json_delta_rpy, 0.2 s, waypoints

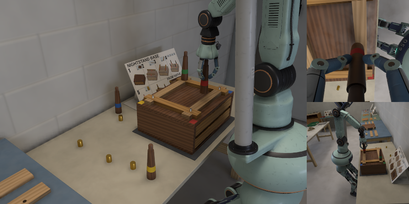R 281 1 299, 1 -1 -100, -96 29 -1, 24, tips 0 -21 146, 16 9 146, -17 10 146. Base. Camera -499 819 752, 73 -50 -47, -57 -82 -1

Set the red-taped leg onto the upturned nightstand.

{"arm": {"position": {"x": -19.6, "y": 51.3, "z": 1.0}, "rotation": {"roll": 0.5, "pitch": -0.1, "yaw": 15.5}, "grip": 0.06, "thumb": {"thumb_x": 0.0, "thumb_y": 18.2, "thumb_z": -8.5}, "index": {"index_x": -22.2, "index_y": -14.7, "index_z": -14.0}, "middle": {"middle_x": 21.3, "middle_y": -12.4, "middle_z": -13.3}}, "base": {"forward": -0.1, "left": 0.0, "turn_left": 0.0}}
